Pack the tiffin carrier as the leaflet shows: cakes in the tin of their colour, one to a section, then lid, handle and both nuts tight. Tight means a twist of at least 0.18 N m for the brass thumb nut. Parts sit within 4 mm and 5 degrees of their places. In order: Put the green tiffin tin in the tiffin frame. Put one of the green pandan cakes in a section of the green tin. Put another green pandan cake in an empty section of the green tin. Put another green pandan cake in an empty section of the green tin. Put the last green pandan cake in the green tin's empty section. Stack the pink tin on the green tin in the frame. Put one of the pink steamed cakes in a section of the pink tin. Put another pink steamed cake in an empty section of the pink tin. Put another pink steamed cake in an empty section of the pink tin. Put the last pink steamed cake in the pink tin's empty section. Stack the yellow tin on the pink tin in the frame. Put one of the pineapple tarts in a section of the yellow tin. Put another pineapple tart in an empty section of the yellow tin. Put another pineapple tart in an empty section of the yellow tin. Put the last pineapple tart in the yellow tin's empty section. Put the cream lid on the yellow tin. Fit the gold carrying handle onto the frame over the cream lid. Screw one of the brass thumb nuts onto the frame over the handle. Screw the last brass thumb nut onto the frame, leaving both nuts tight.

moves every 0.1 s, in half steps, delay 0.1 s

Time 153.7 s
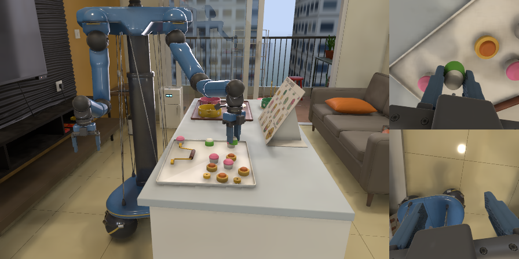C520 R369640569501600495401500483094e367605648 L541616541500600500422500437032e506565613

hold
B499500500
B491503500
B477508500
L501496506 B463512501
B454515501
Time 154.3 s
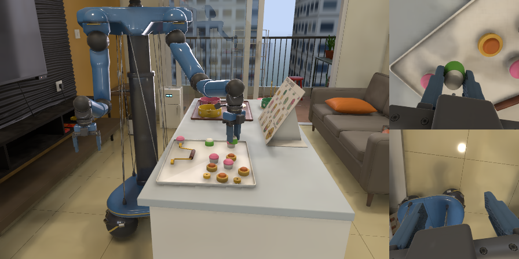C520 R370641575501600496401500483094e368605657 L542617546500600501422501437032e508565622

B451516501
B455514501
B466511501
B482506500
hold
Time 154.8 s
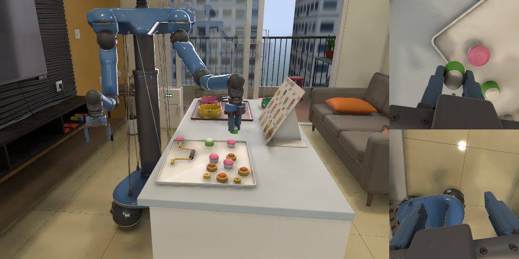C520 R374639601501600494402500483094e371605679 L546616573500600499423499437032e511565644

hold
hold
hold
hold
hold
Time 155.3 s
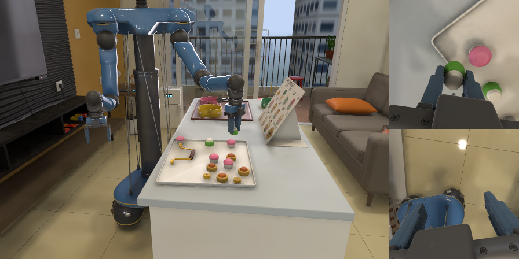C520 R373640599501600495402500483094e371605678 L546617572500600500422500437032e511565644

hold
hold
hold
hold
L506498513
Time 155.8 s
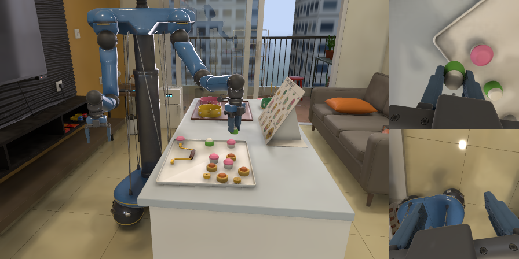C520 R374640600501600495402500483094e371605679 L546617572500600500422500437032e511565644

L512496529498500499500
L524498551497500498500
L533498571497500498500
L539498587495500497500
L543496596493500496500
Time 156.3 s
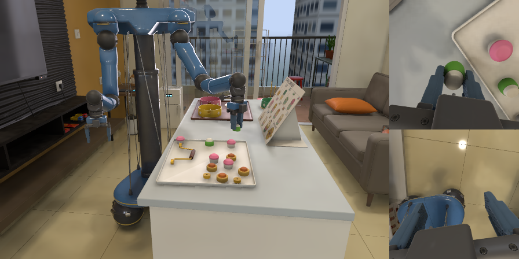C520 R374640600501600495402500483094e371605679 L552616585501600497422499437032e512577655

L546496598494500494500
L546496598494500491500
L547496597492500490500
L546498596493500488500
L547496597495500490500
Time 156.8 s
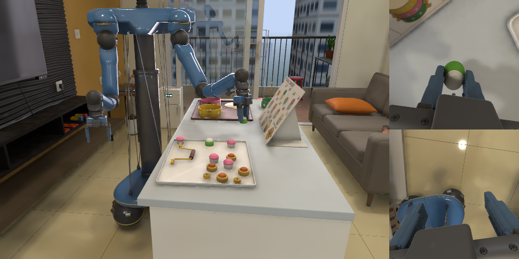C520 R374640600501600495402500483094e371605679 L565615611509599489422500437032e512590674

L546496598496500491500
L546496598499500490500
L546496598499500490500
L546496598501500491500
L546496598504500490500
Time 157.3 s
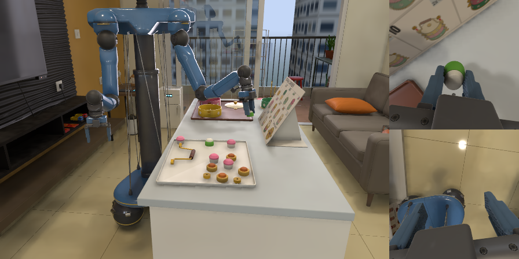C520 R374640600501600495402500483094e371605679 L579614638518597486422505437032e512596688

L546496598504500490500
L545496600504500493500
L545496600505498496500
L545496600507498497500
L543496599508500498500
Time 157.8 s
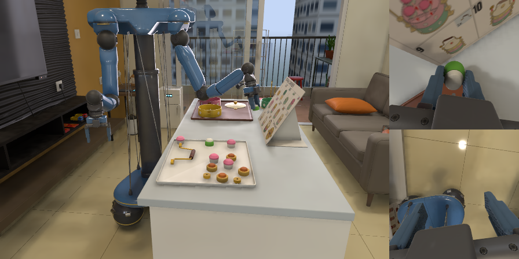C520 R374640600501600495402500483094e371605679 L592613665524596489423512437032e515597698

L542496601509500501500
L542496601508498503500
L542496601508498503500
L542496601507500504500
L542496601506500506500
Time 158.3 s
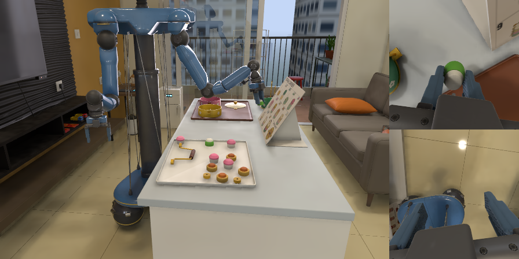C520 R374640600501600495402500483094e371605679 L605612692522597496423515438032e524594706

L541496600507500507500
L541496600506500509500
L541496600504500512500
L542494598503500514500
L540494597501500513500
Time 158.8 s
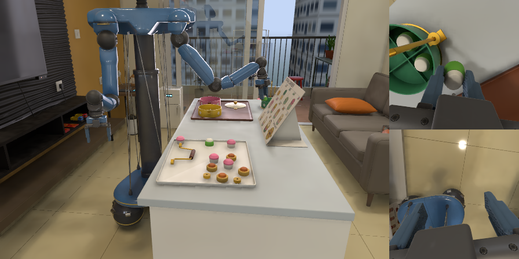C520 R374640600501600495402500483094e371605679 L617611720512599500422510439032e538584717

L538496596501500510500
L536502589501500510500
L531506577499500509500
L519516548500500507500
L507522519500500504500
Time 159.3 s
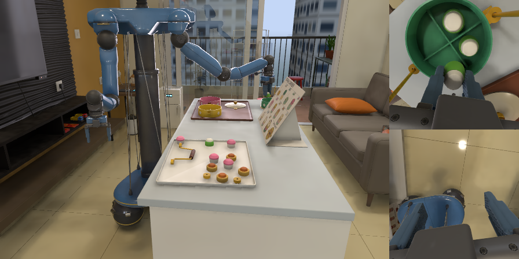C520 R374639600501600495402500483094e371605679 L627612743502600500421501439032e549569728

L502514501501500503500
L501504498
hold
hold
L500512500
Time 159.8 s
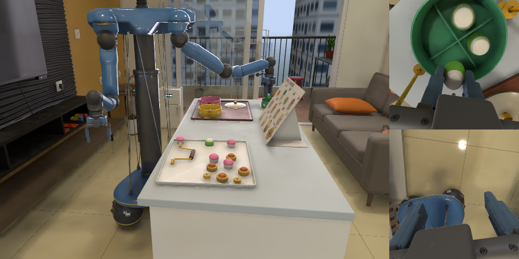C520 R374640600501600495402500483094e371605679 L627615744500600500421500439032e550568728

L500528500
L501546498
L501554498
L500544500
L500526500498500499515
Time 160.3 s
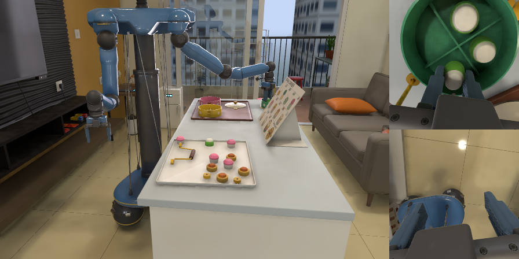C520 R374640600501600495402500483094e371605679 L627625744499600500421500439032e549569728

L500512500
hold
hold
hold
hold
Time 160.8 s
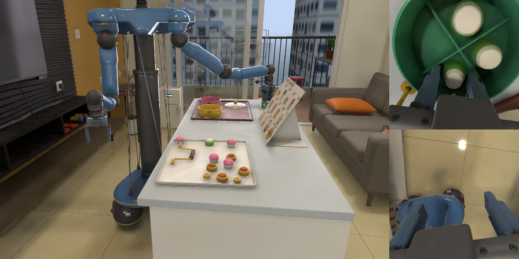C520 R373640600501600495402500483094e371605679 L627628744500600500421500439047e549569728

L500500500
hold
hold
L500486500
L500470500
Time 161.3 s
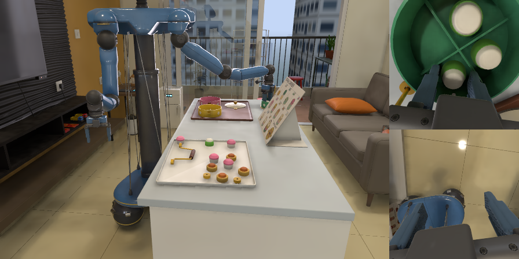C520 R374640600501600495402500483094e371605679 L627627744500600500421500439047e549570728

L500448500501504498500
L498436496501506498503
L486452477501508498500
L474478455500512496500
L460496432503518492500
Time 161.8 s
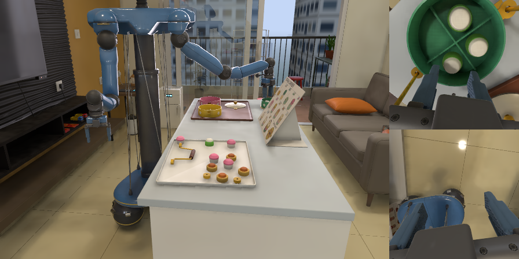C520 R374639600501600495402500483094e371605679 L625615741502600500418502443047e546574725

L452502415502520489500
L448504407502520489500
L448502407502520489500
L448502407500522488500
L448504407499522487500
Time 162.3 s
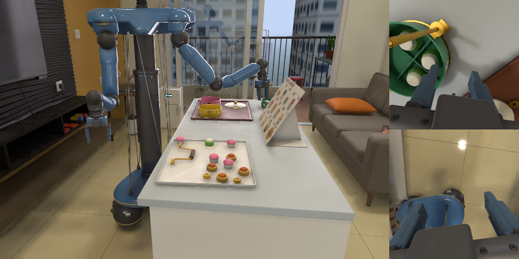C520 R374640600501600495402500483094e371605679 L612615717513599501409513460050e529590713

L449504406499520487500
L447502404499520487500
L447502404498522489500
L448502407496522491500
L446502406497520493500
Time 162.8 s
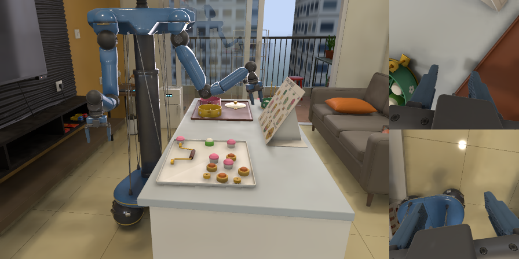C520 R374640600501600495402500483094e371605679 L597615692525597496405524479050e513599706

L447504404497520493500
L447504404496522495500
L444502405495522497500
L444500405496522500500
L444502405497522501500
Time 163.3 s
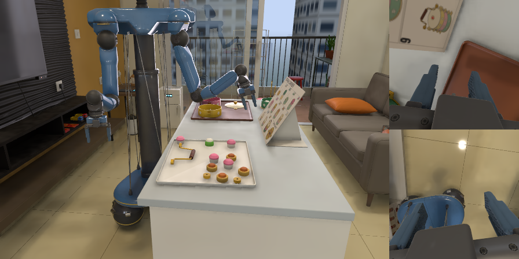C520 R374640600501600495402500483094e371605679 L581616666528595488404528497050e502602701

L444502405497522501500
L443502407498522503500
L443502407500520504500
L443502407500520504500
L443502407501522506500
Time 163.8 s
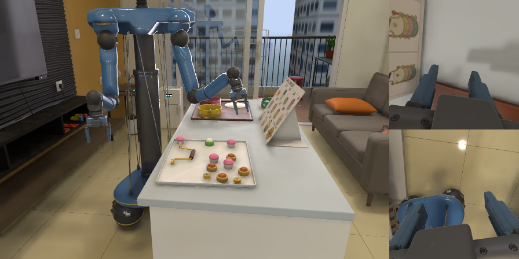C520 R374640600501600495402500483094e371605679 L565617640524595482405527516050e499602694

L443502407501522506500
L442502408503522507500
L444502410505520508500
L444502410506520509500
L442502408508522510500
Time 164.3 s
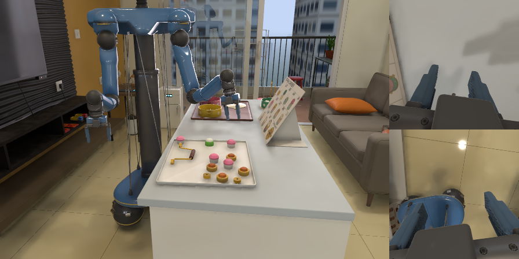C520 R374640600501600495402500483094e371605679 L549618615514597482409520536050e499598681

L442500408511522509500
L441500410512520508500
L443500411510520506500
L443502411510522506500
L443500411510522506500
